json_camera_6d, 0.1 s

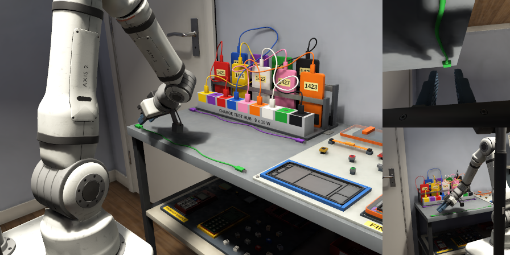R -136 -25 1096, -49 36 79, -77 26 -59, 24. Base. Camera 1152, -7 -94 -34
{"arm": {"position": [-0.136, -0.025, 1.096], "rotation": [0.419, 0.895, -0.152, -0.765, 0.259, -0.589], "gripper": 0.024}, "base": [0.000, 0.000, 0.000]}

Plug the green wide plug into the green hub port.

{"arm": {"position": [-0.148, -0.024, 1.110], "rotation": [0.415, 0.896, -0.155, -0.771, 0.257, -0.583], "gripper": 0.024}, "base": [0.000, 0.000, 0.000]}
